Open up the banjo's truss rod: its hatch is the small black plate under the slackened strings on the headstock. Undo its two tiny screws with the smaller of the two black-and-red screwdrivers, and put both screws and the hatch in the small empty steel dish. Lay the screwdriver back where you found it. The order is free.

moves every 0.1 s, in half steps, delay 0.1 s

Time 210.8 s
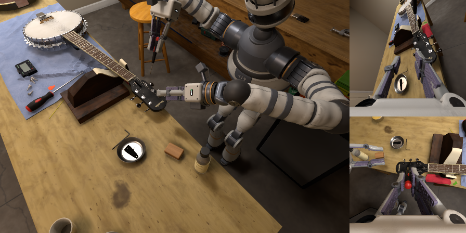C554 R486606399472583452421509561013e496593485 L495623363419541541558562553036e607609327

L529470547532514517500
L527472546532514517500
L521474548532514517500
L512478545530514516500
L492486545521510512500
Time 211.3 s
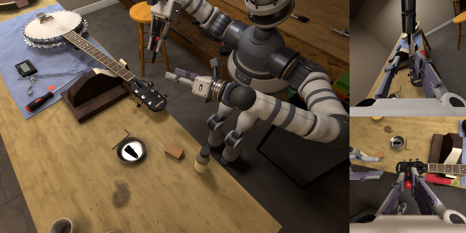C554 R486606399472583452421509561013e496593485 L501616375420516559556555562036e611619323

L471494546e461510508
L456500545e448496515
L453504542e449492518
L470504526
L489500510
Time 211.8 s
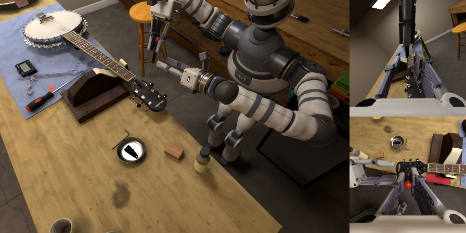C554 R486606399472583452421509561013e496593485 L493615387422509562557553563036e600622325

hold
hold
L487500509
L473502518
L469502523
L473502520
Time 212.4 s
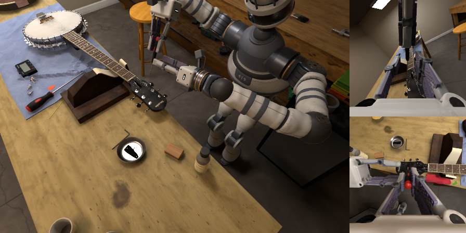C554 R486606399472583452421509561013e496593485 L490615389422509562556553563036e596621327

L479502516
L485502513
L492500507
hold
hold
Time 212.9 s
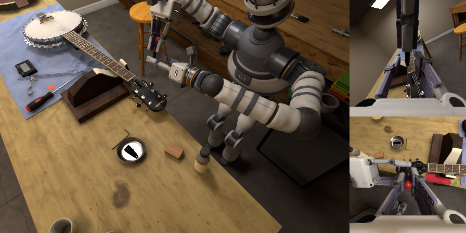C554 R486606399472583452421509561013e496593485 L485616393422509562556553563036e591620330

hold
L500500500500500500464
hold
hold
hold
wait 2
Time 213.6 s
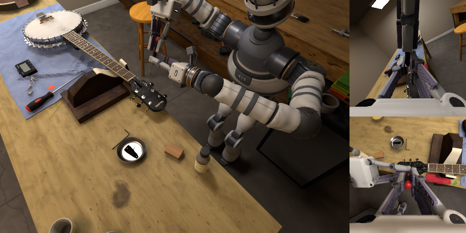C554 R486606399472583452421509561013e496593485 L484616393422509562556553563010e591620330

hold
hold
R500500500500500500519
hold
hold
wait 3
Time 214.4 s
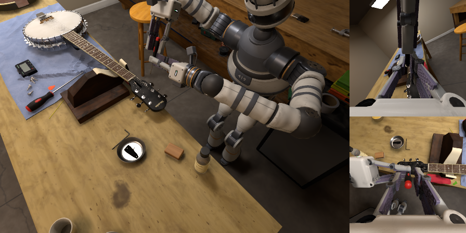C554 R486606399472583452421509561032e496593485 L484616393422509562556553563010e591620330

hold
hold
R494488495 L500500500522496482500
R487476489 L500500500544494463500
R485476484 L501500498554494457500
R483482481 L500502500554494457500
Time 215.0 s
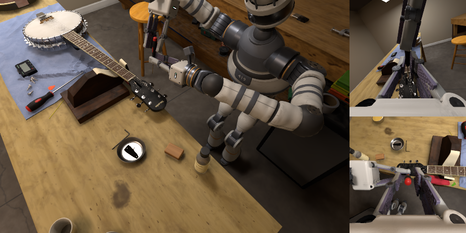C554 R484603398472583452421509561032e497592483 L484616393422509562561529574010e591618330

R481488480 L500500500554494457500
R482494478 L500500500554494457500
R484500479 L500500500554494457500e502494501
R484506479 L500500500554494457500
R485512480 L500500500554494457500
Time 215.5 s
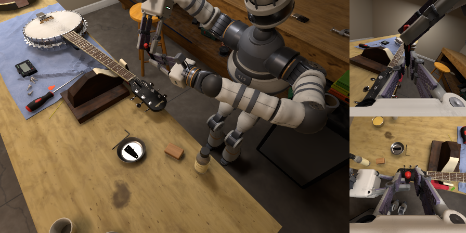C554 R480601393473583452421509561032e498590477 L484616393422509562557471577010e592615331

R487516481 L500498500554494457500e503474508
R490522484 L500500500554494457500
R493522488 L500500500550494460500e503476508
R496516494 L500502500532496475500
L500498500511498490500
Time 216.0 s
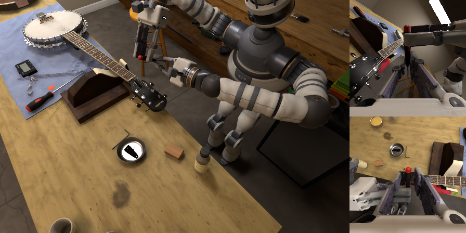C554 R477606388472583452421509561032e497591474 L484616393422509562530418549010e592610332

L500500500
hold
R500500500500500500468
hold
hold
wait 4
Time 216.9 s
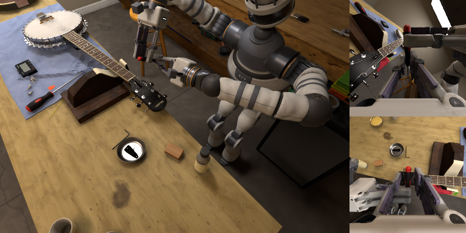C554 R477607388472583452421509561032e497592474 L484616393422509562528417548010e592609333

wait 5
L500500500500500500526
hold
hold
hold
hold
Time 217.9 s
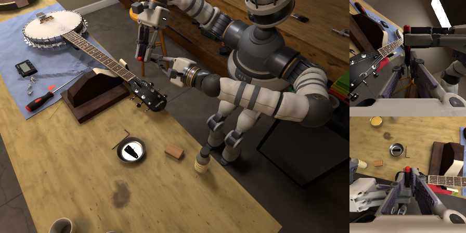C554 R477607388472583452421509561015e497592474 L484616393422509562528417548010e592609333

hold
hold
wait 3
L519498484e520494492
L539496470e542490482
L549494462e552492479
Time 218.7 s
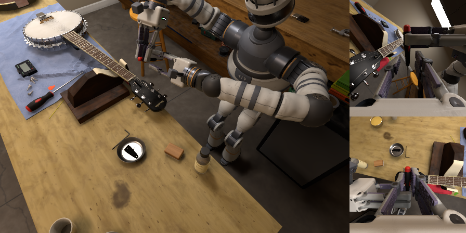C554 R477607388472583452421509561015e497592474 L485616393422509562528417548036e594609332

R495500496501500503500e498504495 L547494463503500499500e552492483
R471508477502500510500e498508477 L541496464513500491500e548490488
R446516456502500519500e499508460 L539496461523498480500e546486491
R433516446503500526500e503506453 L539492461529498476500e548478496
R429516444502500528500e504508449 L539494461529498476500e547474500
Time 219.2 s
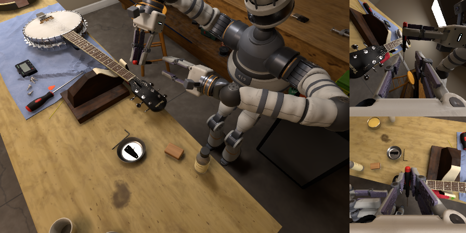C554 R471608383467582453421503561015e497593469 L497614382422508561522411540036e608607328

R431516445502500528500e505512447 L539494461529498476500e545474504
R431516445502500528500 L537494460529498476500
R435520447502500528500 L539494461529498476500
R439526451501500525500 L539496461530498474500
R447536457501500521500 L538494463530498474500
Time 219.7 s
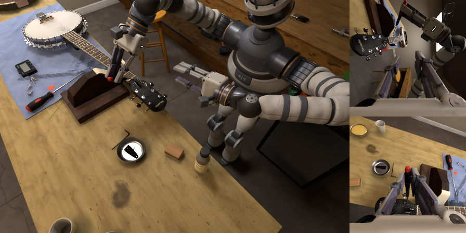C554 R453613369450574456422483560015e499596455 L508613371422508562501401515036e620602328

R454546462501500516500 L534496465526498477500
R458552467499500515500 L522496477518498486500
R461552470500500513500
R469550476501500512500e492534480 L500500500501500498500
R480546482
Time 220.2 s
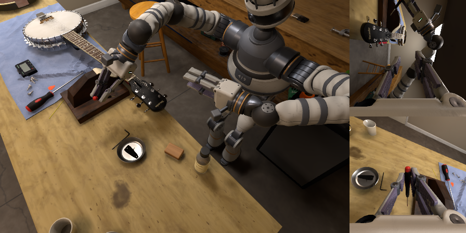C554 R442623360440568457425472560015e499603445 L515612364422508562487401496036e627598330

R487544489
R492540494
R493540497
R493538497
R494540495
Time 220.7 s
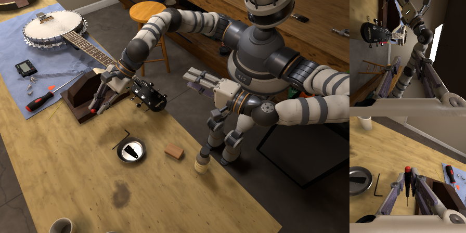C554 R437636356438565457426469560015e497609443 L515612364422508562486401496036e627597330

R495536496
R496522498
hold
hold
hold
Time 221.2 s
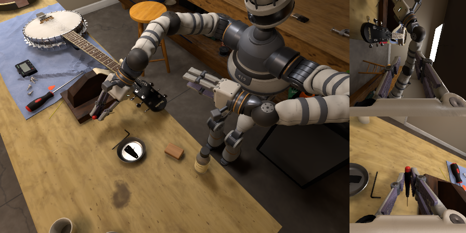C554 R436643356438565457426469560015e496612443 L515612364422508562486401496036e626597330

R503512499
R504522497
R500522496
R495516496
R491516496
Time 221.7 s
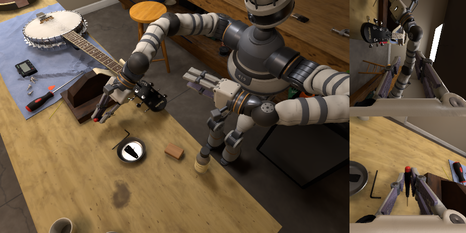C554 R436647355438566457426469560015e495613443 L515612364422508562486401496036e626597330

R486518493
R482522491
R482522491
R481522493
R481524493
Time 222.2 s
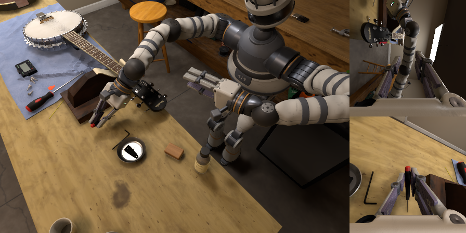C554 R432652353438566458426469560014e496617439 L515612364422508562486401496036e626597330

R483526494
R482526496
R485524499
R487522500
R488518501
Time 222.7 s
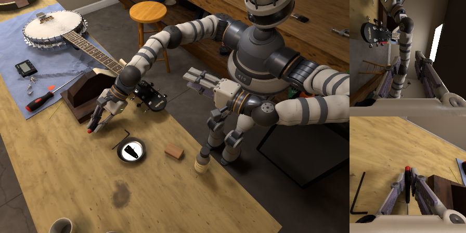C554 R428658352438566458426469560014e498622436 L515612364422508562486401496036e626597330

R494514499
R496508500
R496508500
hold
hold
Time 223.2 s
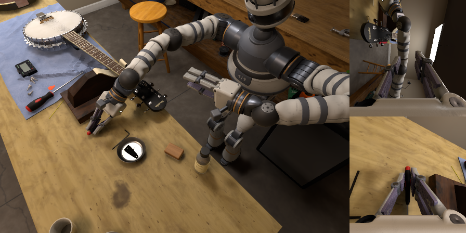C554 R426661353438566458426469560014e498624435 L515612364422508562486401496036e627597330

hold
hold
R500502500
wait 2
R498502499500500500512
hold
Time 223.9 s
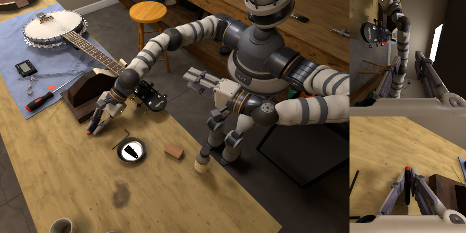C554 R426661353438566457426469560014e498624435 L515612364422508562486401496036e626597330

hold
hold
hold
R501502498
hold
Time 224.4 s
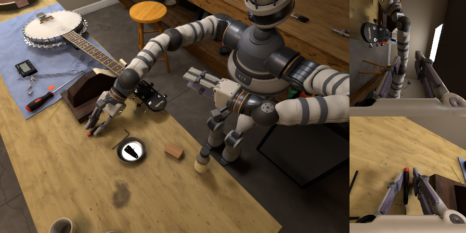C554 R426661353438566458426469560025e498624435 L515612364422508562486401496036e626597330

hold
R505492498
R510480498e498492508
R512468499e497486510
R513464504e496478513
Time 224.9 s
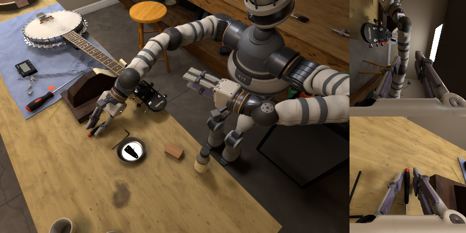C554 R427661352438566457426469560026e497623435 L515612364422508562486401496036e626597330

R520452514e490466531
R526434524
R529432532
R529430532
R534432536502498496500
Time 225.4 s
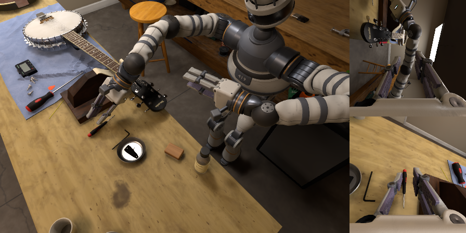C554 R433646357437565457426469560026e495614444 L515612364422508562486401496036e626597330

R540436541504498491500
R545440550506496483500e498462541
R550444553508494479500e498470541
R552448554510494478500e503472539
R554448555510494478500e507470532
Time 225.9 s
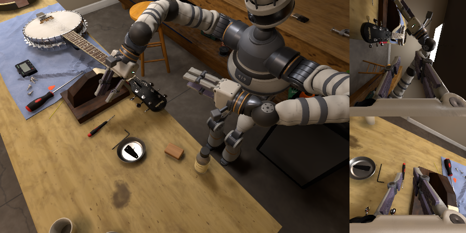C554 R444629368445572458422474557026e494603456 L515612364422508562486401496036e626597330

R556448555511494477500e509474528
R550450553509494477500e509472522
R531468533507496486500
R512490512
hold
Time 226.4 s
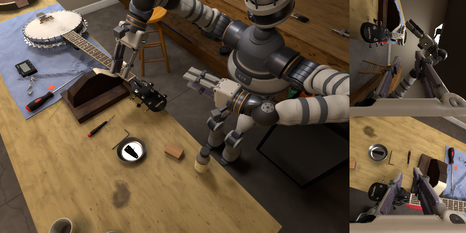C554 R456616381459582461416483552026e496596464 L515612364422508562486401496036e626597330

hold
hold
hold
hold
hold
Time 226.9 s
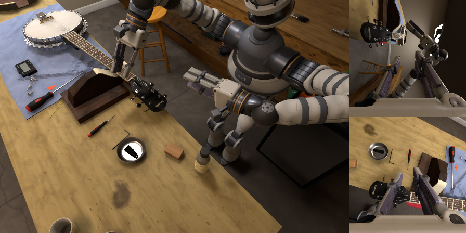C554 R457616381460583462416483551026e496596463 L515612364422508562486401496036e626597330

hold
hold
hold
hold
hold
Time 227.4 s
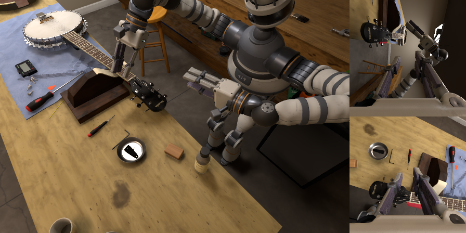C554 R457616381460583462416483551026e496596463 L515612364422508562486401496036e626597330

done
